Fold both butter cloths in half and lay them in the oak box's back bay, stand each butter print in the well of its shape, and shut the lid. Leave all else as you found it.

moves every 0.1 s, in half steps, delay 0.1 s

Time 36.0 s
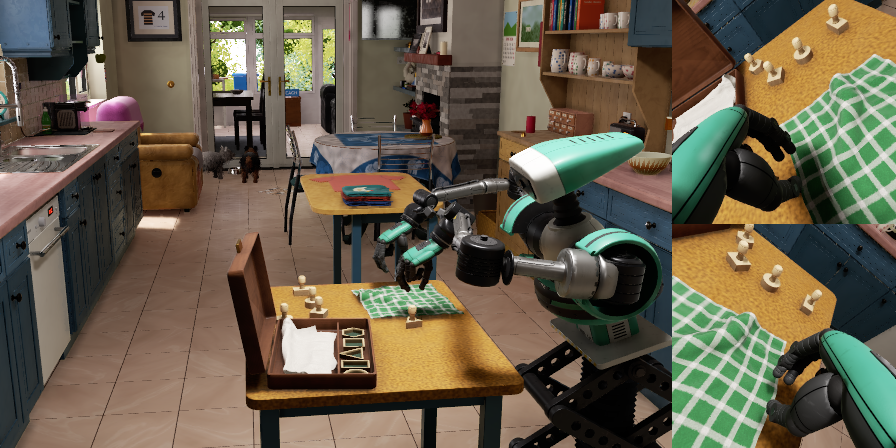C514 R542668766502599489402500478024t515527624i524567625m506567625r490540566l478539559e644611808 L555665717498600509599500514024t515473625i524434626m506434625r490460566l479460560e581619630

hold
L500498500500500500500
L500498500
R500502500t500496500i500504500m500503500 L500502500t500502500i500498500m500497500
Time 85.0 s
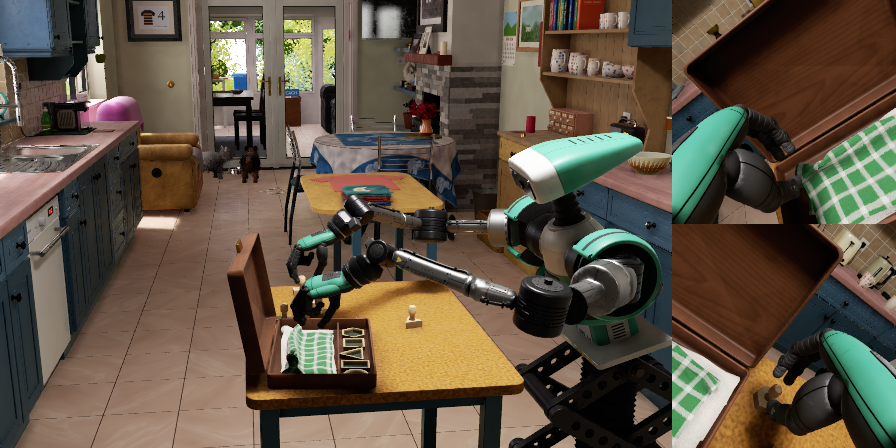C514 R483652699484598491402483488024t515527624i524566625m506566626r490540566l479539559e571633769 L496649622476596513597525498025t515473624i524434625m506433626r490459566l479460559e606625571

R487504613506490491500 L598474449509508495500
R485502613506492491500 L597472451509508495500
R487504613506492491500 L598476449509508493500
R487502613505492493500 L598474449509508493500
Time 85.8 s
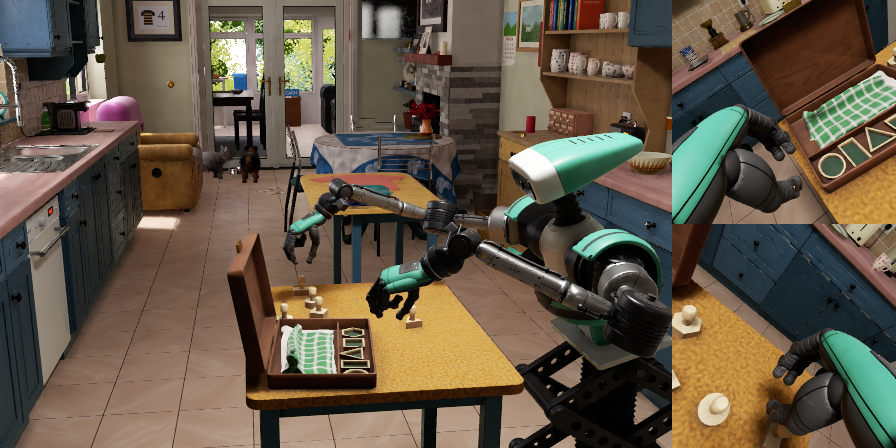C514 R478654746497600497404496474024t515527624i524566625m506566626r490540566l479539559e579631781 L537637601484595527598519491025t515473624i524434625m506433626r490459566l478461560e645625554

R493526570505494497500 L598474449509506493500
R496530536 L598474449509506493500
R498520514502500498500 L593474450509508495500
L587476453509508495500e571506510
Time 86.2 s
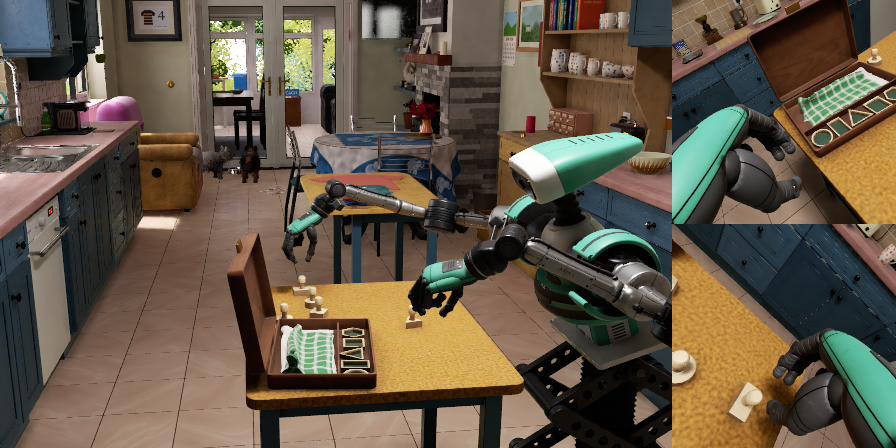C514 R476659759500600500405499470024t515527624i524566625m506566626r490540566l479539559e579632782 L557632591488593534598517488025t515473624i524434625m506433626r490459566l478461560e665625555

L569482463507506495500e549508510
L545488475
L520494487503502496500
hold
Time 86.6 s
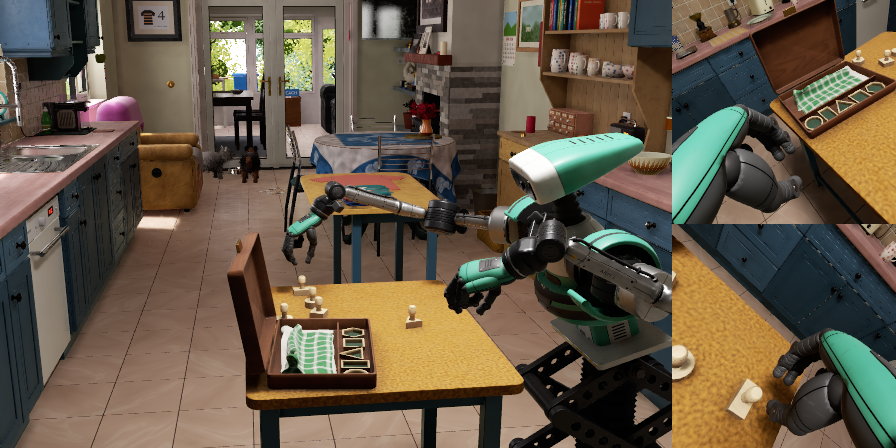C514 R476660759500600500405500470024t515527624i524566625m506566626r490540566l479539559e579632782 L570629584491592538598516485025t515473624i524434625m506433626r490459566l478461560e672626556

hold
L500500500
Rt500497500i500502500m500503500
Rt500492500i500508500m500508500
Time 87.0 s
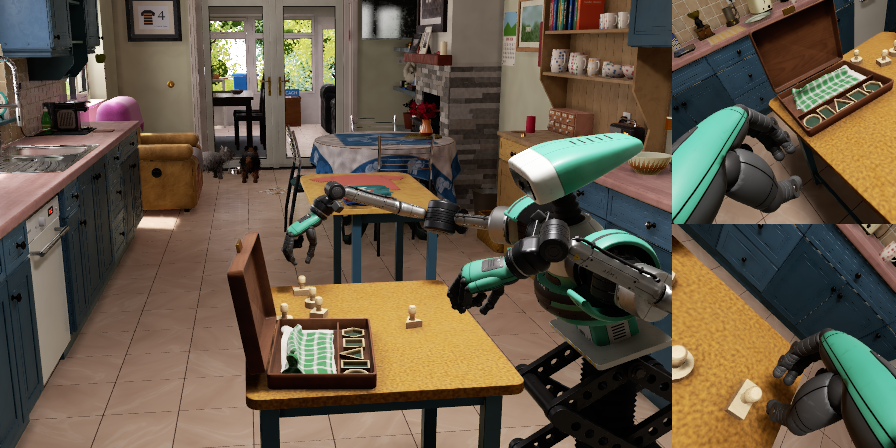C514 R476659759500600500404500470025t515527624i524567625m506567626r490540566l479539559e579632782 L570629584492592539598515485025t515473624i524434625m506433626r490459566l478461560e672626556

Rt500489500i500510500m500510500
Ri500508500
hold
hold
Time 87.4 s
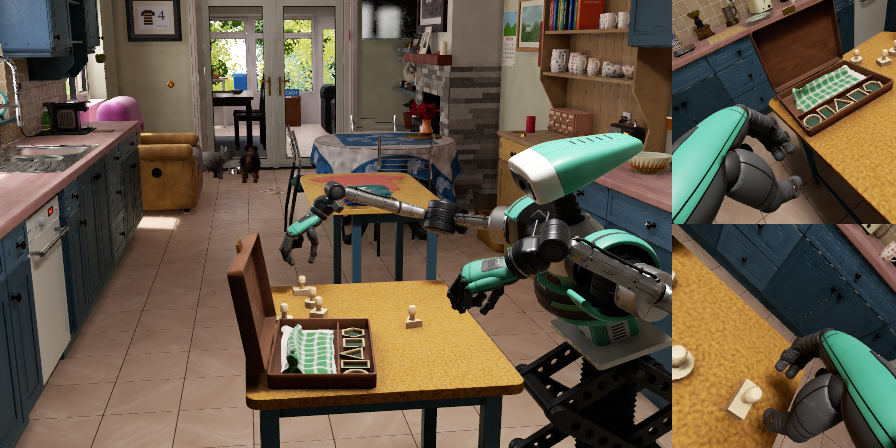C514 R476660759500600500404500470044t515517624i524576625m506576626r490540566l479539559e579632782 L570629584492592539598515485025t515473624i524434625m506433626r490459566l478461560e672626556

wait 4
R503498494
R506498491
R508498489
R508500489
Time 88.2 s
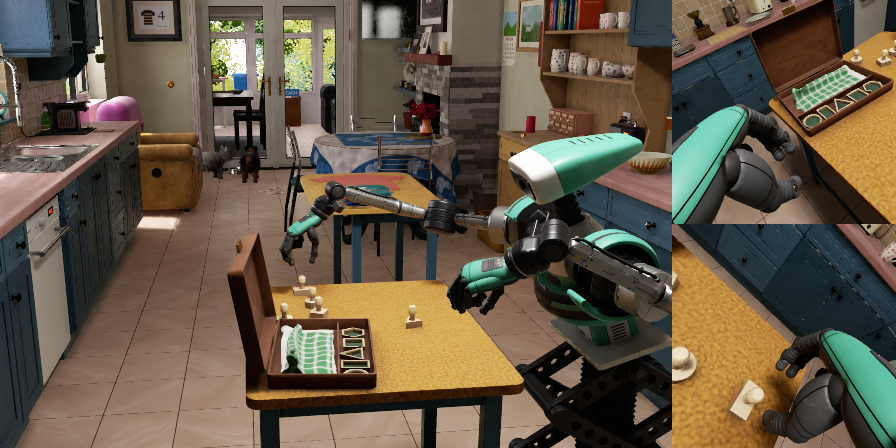C514 R477659758500600500404500470046t515516624i524577625m506577626r490540566l479539559e580632782 L570629584492592539598515485025t515473624i524434625m506433626r490459566l478461560e672626556

hold
hold
R500498500
hold
hold
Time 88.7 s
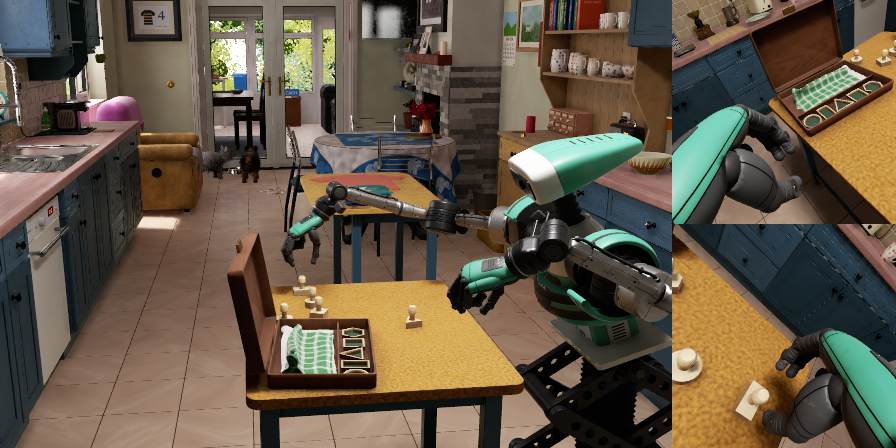C514 R478659757500600500404500470046t515516624i524577625m506577626r490540566l479539559e580633782 L570629584492592539598515485025t515473624i524434625m506433626r490459566l478461560e672626556

hold
R500510500t500506500i500495500m500494500
R500524500
R500538500t500506500i500495500m500494500
R498544500t500505500i500495500m500494500
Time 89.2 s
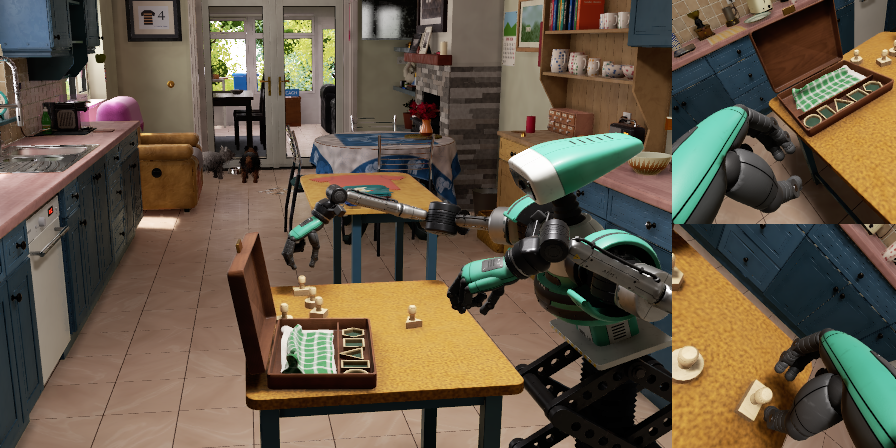C514 R478664757500600500404500470035t515522624i524572625m506571626r490540566l479539559e580634783 L570629584492592539598515485025t515473624i524434625m506433626r490459566l478461560e672626556

R500538500t500504500i500495500m500494500
R500528500t500504500i500495500m500494500
R500514500498500502500t500504500i500495500m500494500
Rt500505500i500495500m500494500
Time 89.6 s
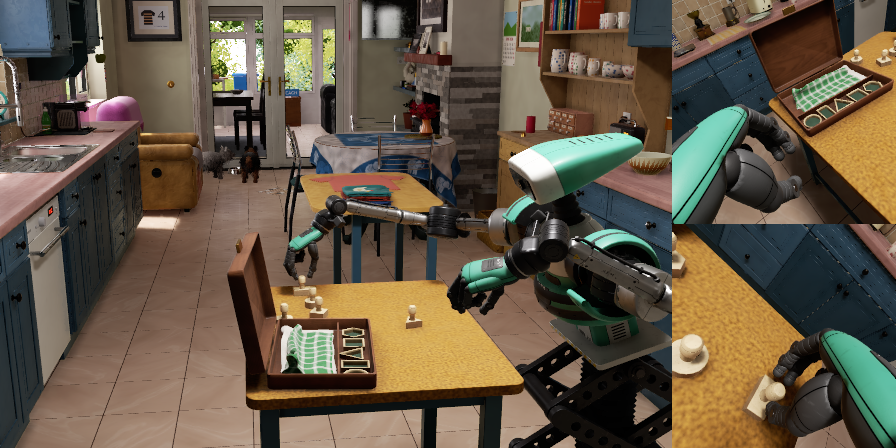C514 R477670757500600500405500470023t515526624i524566625m506564626r490540566l479539559e581637783 L570629584492592539598515485025t515473624i524434625m506433626r490459566l478461560e672626556

Rt500505500i500495500m500494500
Rt500505500i500495500m500494500
Rt500500499i500495500m500499499
Ri500495500
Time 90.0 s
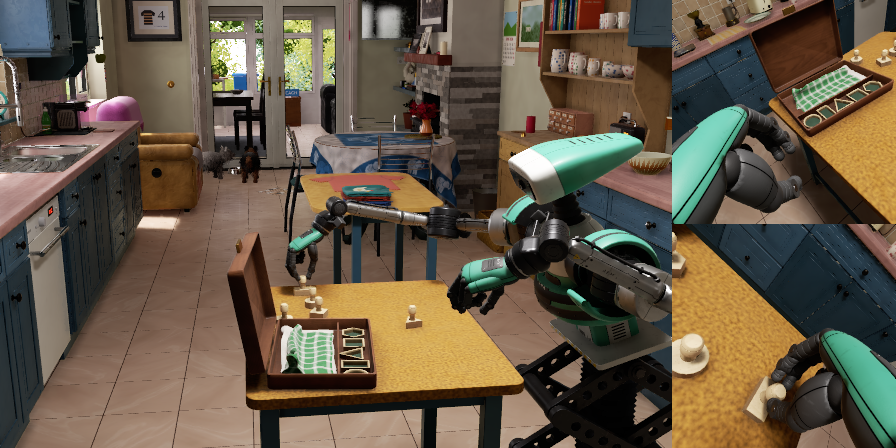C514 R477670757500600499405499470015t515529625i524560626m506560626r490540566l479539559e581637784 L570629584492592539598515485025t515473624i524434625m506433626r490459566l478461560e672626556

Ri500494500
Rt500501500i500498500
Rt501507499i499498499m500497499r500500499
Rt501513497i499497498m500494498r500500497l500500498
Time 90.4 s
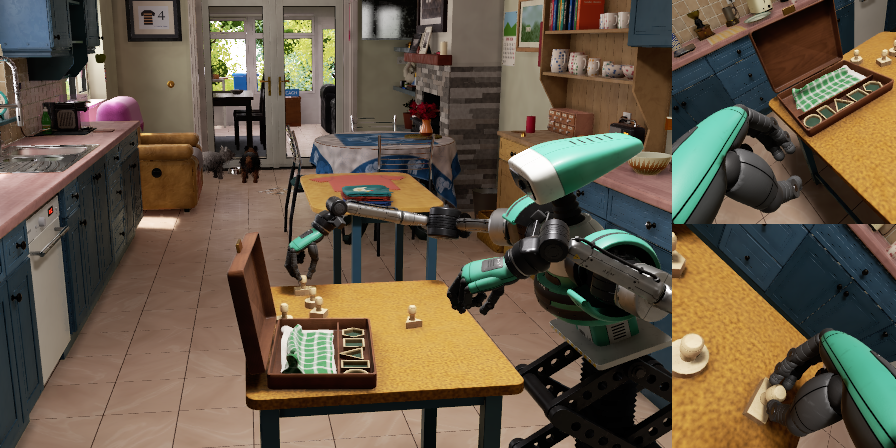C514 R477670757500600499405499470015t515528624i524557626m506559625r490540566l479539559e581637784 L570629584492592539598515485025t515473624i524434625m506433626r490459566l478461560e672626556

Rt502516496i499494497m500493497l501500497
Rt501510498i499495498m500495498r500500497
R502496500r500500497l501501497
R502482500r500500497
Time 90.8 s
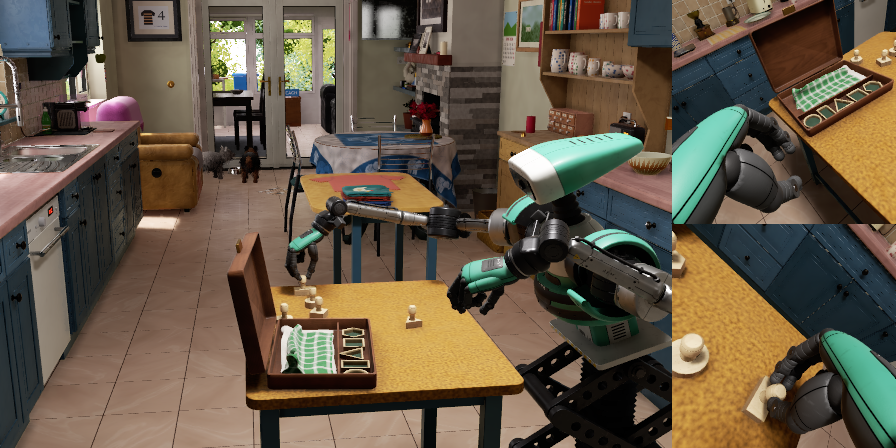C514 R477670757500600499405499470013t515530624i524557625m506559625r490540562l479539557e581637784 L570629584492592539598515485025t515473624i524434625m506433626r490459566l478461560e672626556

R500464500502500500500r500500497l500500498
R500434498r500500497l500500498
R504412490
R512410465500500498500r500501498l500501498e488462486
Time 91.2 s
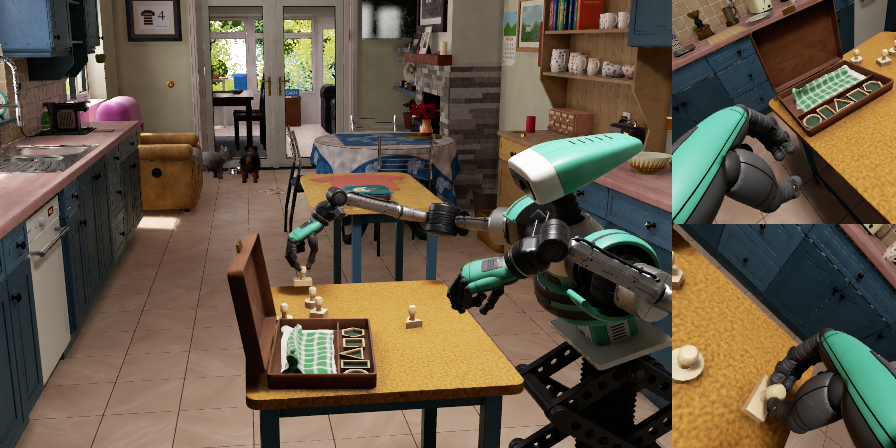C514 R477658756499600500404499470013t515530624i524557625m506559625r490540559l479540553e580633782 L570629584492592539598515485025t515473624i524434625m506433626r490459566l478461560e672626556

R521430435500502498500e490468488
R527460411500504498500
R531488400500504500500r499501499l500501499
R532500394500504500500t501512496m499494497
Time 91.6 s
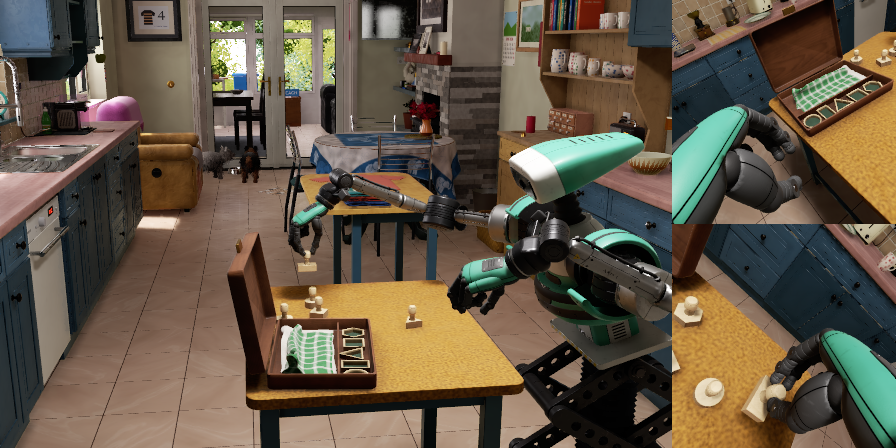C514 R483648739500600500404500473013t515530624i524557625m506559625r490541557l479541552e578629780 L570629584492592539598515485025t515473624i524434625m506433626r490459566l478461560e672626556

R532502392500504500500t501513496i499494498r500501499l500501499
R534502392500506498500t501514496m500493497r500502499
R534502392e481498468
R534500394500504498500e480492464
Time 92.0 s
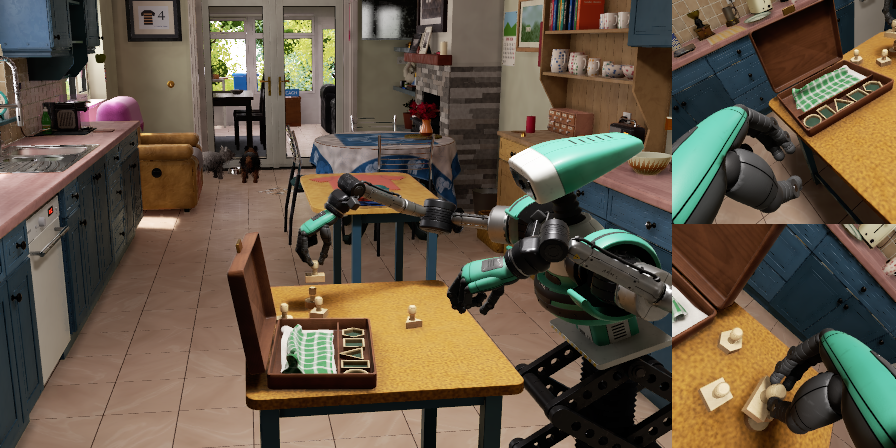C514 R490649716500600501403500476012t515530624i524557625m507559625r490543556l478542551e574630774 L570629584492592539598515485025t515473624i524434625m506433626r490459566l478461560e672626556

R532500394500504500500
R532502392500504500500
R532502392498504500500
R534500394498504500500t500509497i499496498m499495498
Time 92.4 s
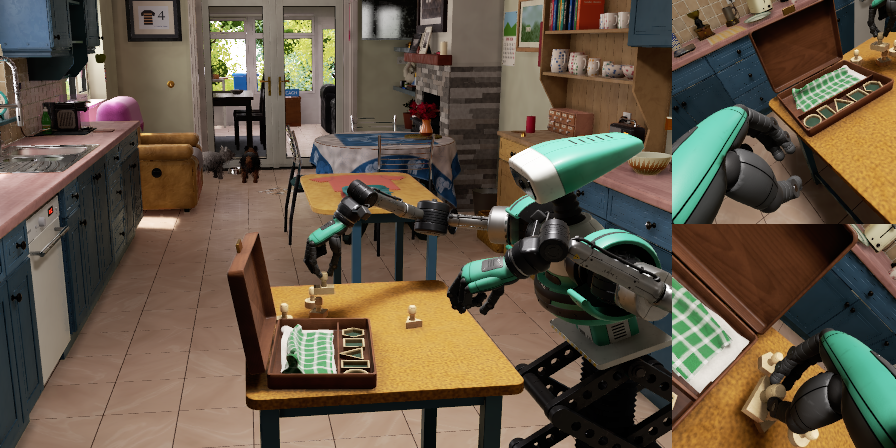C514 R496649694500600500402500479012t515530624i524557625m507559625r490543556l478542551e569629764 L570629584492592539598515485025t515473624i524434625m506433626r490459566l478461560e672626556

R534500394500504500500e478488434
R532500394500504500500t500509498i499496499e479484428
R532500394500506500500
R534502394
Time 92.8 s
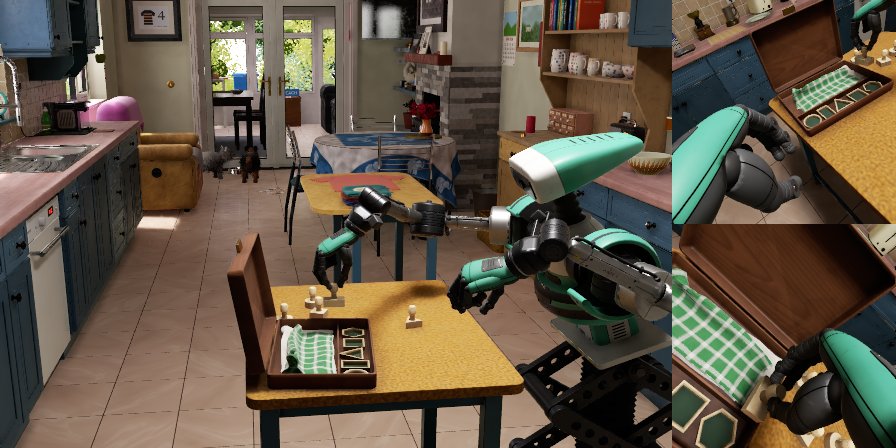C514 R503650671500600500401500483013t515530624i524557625m506559625r490543556l478542551e565627749 L570629584492592539598515485025t515473624i524434625m506433626r490459566l478461560e672626556

R534500394500504500500
R534502394500504500500
R532502394500506500500e504482403
R531500396e511480407
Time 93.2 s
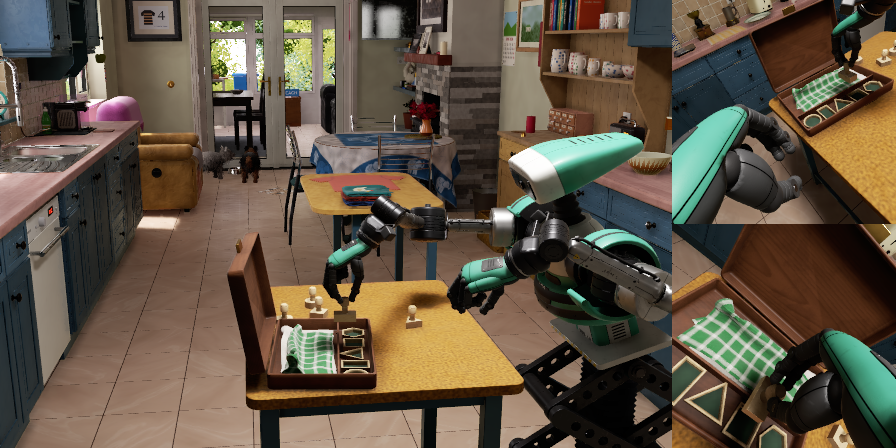C514 R510650649500600501401500486013t515530624i524557625m506559625r490543556l478542551e564625730 L570629584492592539598515485025t515473624i524434625m506433626r490459566l478461560e672626556

R530500404500504500500e517482412
R524500427t501512497i499495498e517482432
R516500452t500509497i499496498e513480458
R506496477498502502500t500510497i499495498e507484481
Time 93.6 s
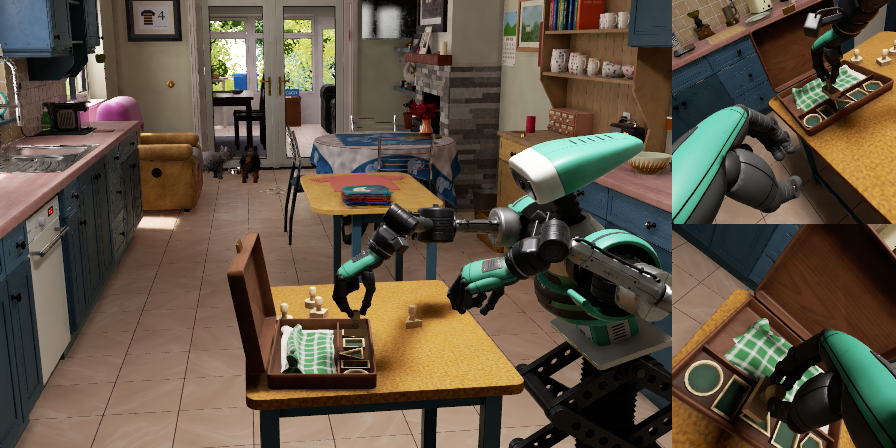C514 R515650633501600501401501488013t515530624i524557625m506559625r490543556l478542551e567622716 L570629584492592539598515485025t515473624i524434625m506433626r490459566l478461560e672626556

Rt500509497e501496492
R500498500i499496499
hold
R500502500
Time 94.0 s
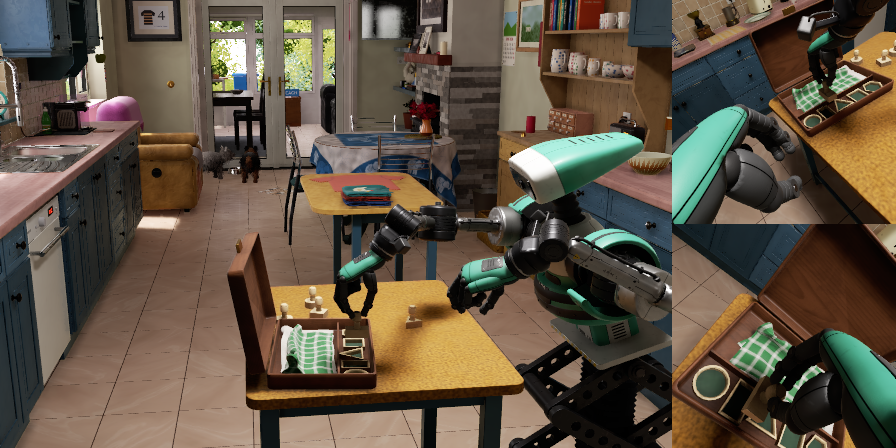C514 R516650631500600500401500489013t515530624i524557625m506559625r490543556l478542551e568620714 L570629584492592539598515485025t515473624i524434625m506433626r490459566l478461560e672626556

R498510500500498500500
R496522497500496500500e498500502
R495540495500496500500e499496508
R495554495500496500500e499496508
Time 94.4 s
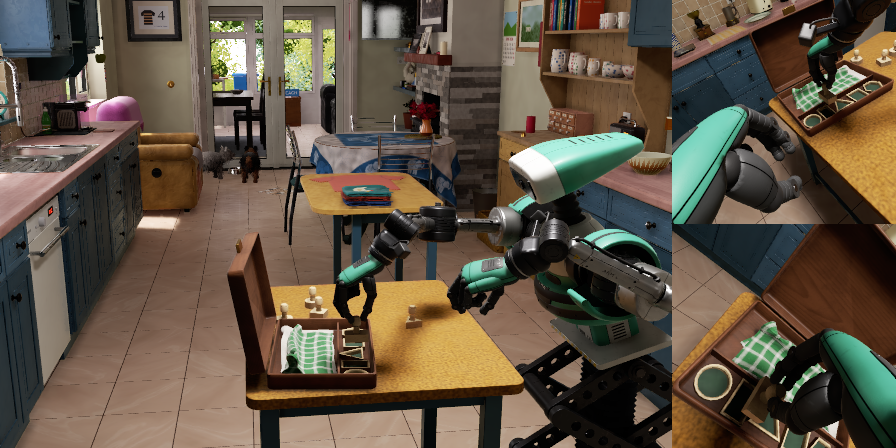C514 R515654631500600500401500487013t515530624i524557625m506559625r490543556l478542551e568620714 L570629584492592539598515485025t515473624i524434625m506433626r490459566l478461560e672626556

R496558497e497506506
R498552500t501511497i499495498
R500542500t500509498i499496499
R500526500
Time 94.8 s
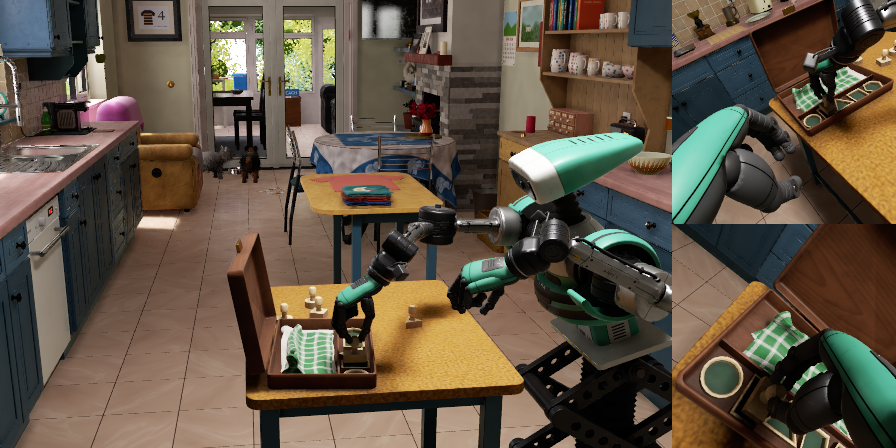C514 R514666630500600500401500486013t515530624i524557625m506559625r490543556l478542551e567622715 L570629584492592539598515485025t515473624i524434625m506433626r490459566l478461560e672626556

R502518500
R500514500
R500508502
R500504502500500500500t501511497
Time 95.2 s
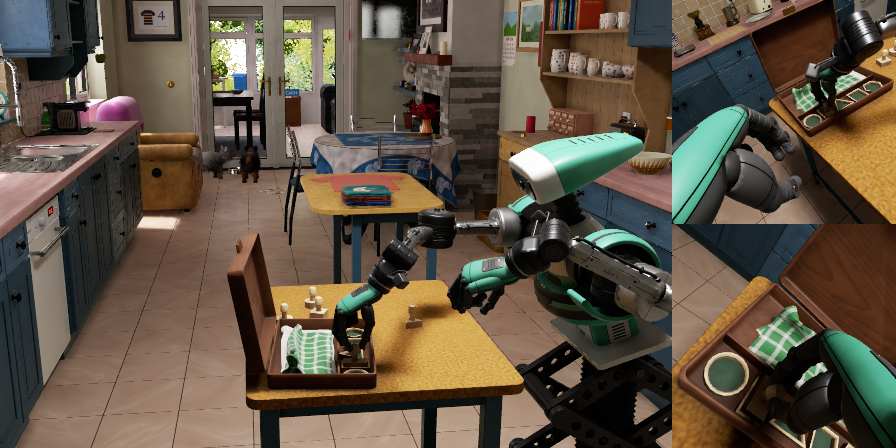C514 R514669630500600500401500485013t515530624i524557625m506558625r490543556l478542551e567624716 L570628584492592539598515485025t515473624i524434625m506433626r490459566l478461560e672626556

Rt501512497i499495498m500495498
Rt501513496m500494498
Rt501514496i499494498 Li500499500
Lt514496501i501489501m500495501r500501501
Rm500494497 Lt538476492i502465499m500472504r500502514l501501504
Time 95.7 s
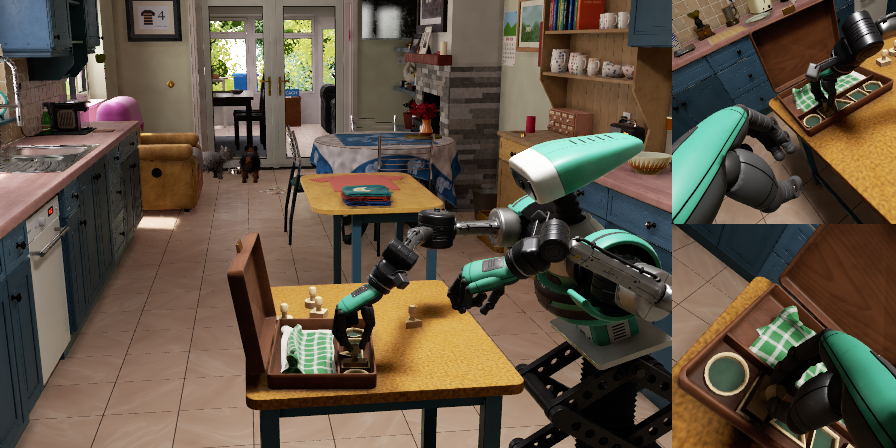C514 R514669630500600500401500485012t515530624i524557625m506558625r490543556l478542551e567624716 L570629584492592539598515485026t519473625i524431625m506432626r490460566l478461560e672626556

Lt549457477i503440485m499440496r497477547l497492529
Lt535443461i501442475m498428480r493425548l487457544
Lt503443455i500465479r493396512l477425524
Lt491463470i500485488l484429498
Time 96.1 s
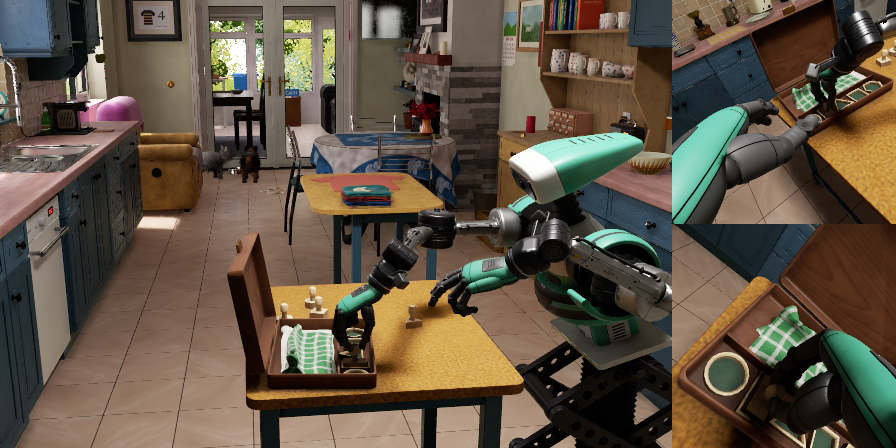C514 R514669630500600500401500485012t515530624i524557625m507558625r490543556l478542551e567624716 L570629584492592539598515485037t570414588i526365606m505358613r484391620l464422605e672626556

Lt493485487i500493494m499491491r500474487l495462487
Lt499501502i497506506m499503502r500498498l501487491
Lt498515511i491537523m499539518r501521513l501503502
Lt488528514i491570527m500587506r504570510l506538513
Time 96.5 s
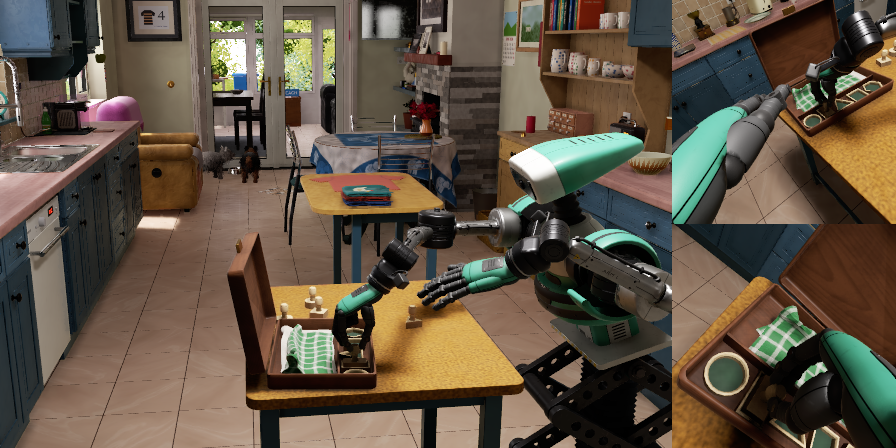C514 R514669630500600500401500485012t515530624i524557625m507558625r490543556l478542551e567624716 L570629584492592539598515485026t561400577i525365606m504355609r483363605l460382591e672626556

Lt476539508i495577514m502593469r506593476l515573495
Lt466543495i499557500m503560450r506570451l515568467
Lt476530492i500527496r503527454l505537459
Lt486515494i500504499l505508476
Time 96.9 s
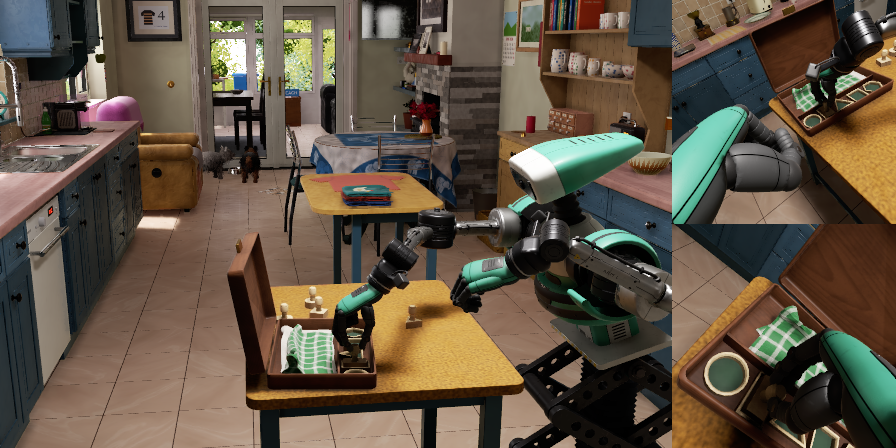C514 R514669630500600500401500485012t515530624i524557625m507558625r490543556l478542551e567624716 L570629584492592539598515485000t529450584i517449626m506456578r490460572l474461569e672626556

Li501503499m500500496r500500494l504500491
R500500500500500500500 Lt498502499r500500498l501500496
Lt498502499i500503499m500500499l501500497
hold
